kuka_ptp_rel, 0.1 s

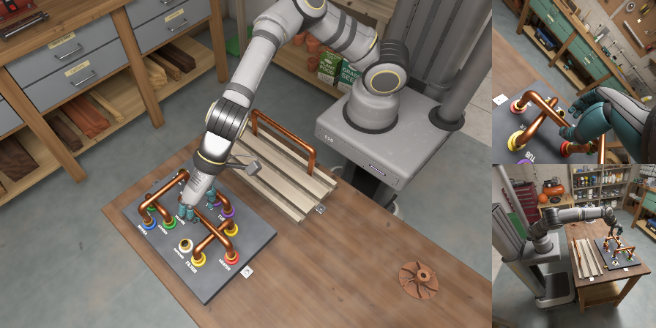R joints -122 -52 -107 90 -70 44 32, 600 -65 127, -1 0 -100, 100 -2 -1, 27, tips 13 19 104, 17 59 105, 3 59 105. Torso joints 534. Base. Camera 748 269 768, -37 -45 -81, -71 70 -6

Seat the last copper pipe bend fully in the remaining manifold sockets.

PTP_REL {A1 5.19, A2 1.26, A3 3.99, A4 3.58, A5 1.86, A6 1.11, A7 -0.43}
GRIP(27.4)
